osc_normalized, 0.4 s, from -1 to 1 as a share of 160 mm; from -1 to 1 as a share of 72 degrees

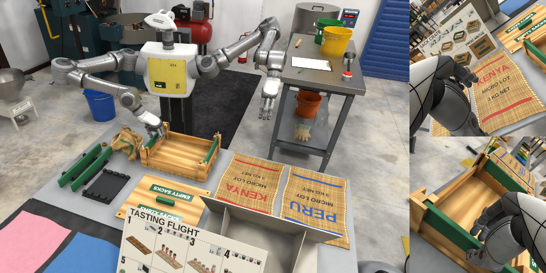R 523 9 97, -2 -3 -100, 13 99 -4, 22, tips 15 31 134, 25 70 135, 7 70 135, -12 71 131. L 481 526 273, 0 -1 -100, -99 16 0, 104, tips 9 10 133, 25 -112 135, 6 -113 135, -11 -113 131. Base. Camera 1584 356 918, -80 -7 -60, -11 99 2

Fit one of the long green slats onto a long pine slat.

[0.003, -0.004, 0.149, 0.000, 0.000, 0.000, 0.57, 0.000, 0.000, 0.000, 0.000, 0.000, 0.000, 0.000, 0.000, 0.000, 0.000, 0.000, 0.000, 0.000, 0.000, 0.000, 0.000, 0.000, 0.000, -1.00, 0.000, 0.000, 0.000, 0.000, 0.000, 0.000, 0.000, 0.000, 0.000, 0.000, 0.000, 0.000, 0.000, 0.000, 0.000]
